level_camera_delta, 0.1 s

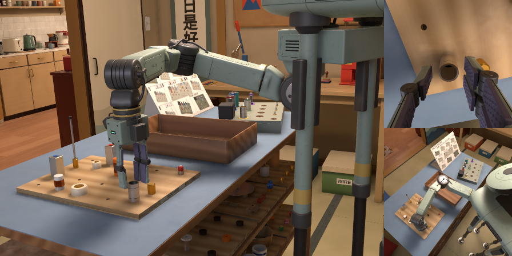R -158 367 972, 0 100 0, 69 0 72, 42. Base. Camera 439, -1 25 97, 100 4 0

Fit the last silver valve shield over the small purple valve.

R500521500500501500492 B500500500
